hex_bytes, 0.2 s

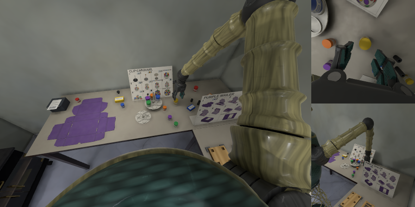R 200 674 659, -1 100 -1, 95 1 31, 62. Base. Camera 781, 0 76 65, 100 0 0

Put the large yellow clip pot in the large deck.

7F882888F800800800724800800800
